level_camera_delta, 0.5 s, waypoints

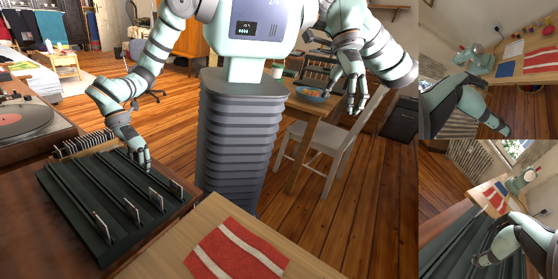R -167 373 455, -1 100 0, 77 1 -64, 39, tips 13 4 105, 12 74 105, 5 37 62. L 312 157 462, 0 100 0, -13 0 99, 81, tips 13 10 103, 18 -89 104, 3 -90 105. Base. Camera 1217, 4 52 85, 100 -7 0

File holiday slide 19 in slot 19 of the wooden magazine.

R608510458500500499501t500500500i500500500m500500500 L500500500500500500500 B500500500
